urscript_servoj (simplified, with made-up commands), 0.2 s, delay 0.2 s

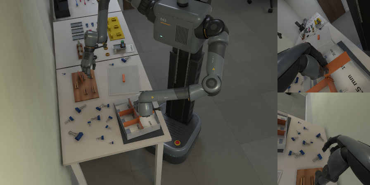R joints -67 98 29 127 52 -19 36, 419 -404 225, 0 -1 -100, 97 25 0, 40, tips 17 8 117, 27 85 118, 6 44 75, -13 40 67. L joints 53 32 -72 85 106 -66 -81, 436 -26 101, -8 -8 -99, 63 77 -11, 0, tips 17 -40 123, 24 -53 125, 6 -53 125, -14 -43 56. Torso joints 781. Base. Camera 1275 521 1383, -56 -37 -74, -53 85 -3
right: servoj([-1.1774, 1.7027, 0.5060, 2.2252, 0.9054, -0.3377, 0.6243])
right: rq_move(148)
right: set_thumb([0.017, 0.008, 0.117])
right: set_index([0.027, 0.085, 0.118])
right: set_middle([0.006, 0.044, 0.075])
right: set_ring([-0.013, 0.040, 0.067])
left: servoj([0.9298, 0.5526, -1.2508, 1.4806, 1.8489, -1.1540, -1.4117])
left: rq_move(255)
left: set_thumb([0.017, -0.040, 0.123])
left: set_index([0.024, -0.053, 0.125])
left: set_middle([0.006, -0.053, 0.125])
left: set_ring([-0.014, -0.043, 0.056])
set_torso([0.781])
set_base([0.000, 0.000, 0.0000])

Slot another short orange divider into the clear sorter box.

right: servoj([-1.1782, 1.7007, 0.5075, 2.2271, 0.9054, -0.3395, 0.6235])
right: set_thumb([0.018, 0.008, 0.117])
right: set_index([0.028, 0.085, 0.118])
right: set_middle([0.006, 0.044, 0.074])
left: servoj([0.9297, 0.5071, -1.2554, 1.4054, 1.8574, -1.1807, -1.4273])
left: set_thumb([0.021, -0.066, 0.111])
left: set_index([0.023, -0.038, 0.118])
left: set_middle([0.006, -0.040, 0.117])
left: set_ring([-0.013, -0.043, 0.056])
set_base([0.000, 0.000, 0.0003])
